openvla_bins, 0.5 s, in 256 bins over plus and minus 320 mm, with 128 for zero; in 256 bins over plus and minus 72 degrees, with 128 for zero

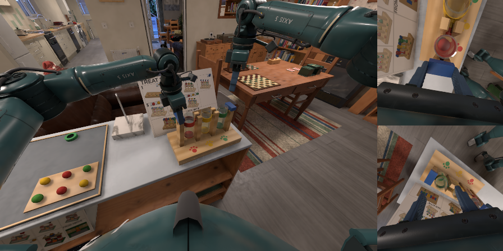R 173 -161 488, 0 74 67, -35 63 -70, 63. L -41 -35 499, 10 66 74, 40 65 -64, 50. Base. Camera 1349, 0 -74 -67

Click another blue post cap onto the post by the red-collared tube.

128 128 128 128 128 128 147 127 130 128 119 124 133 94 128 128 128
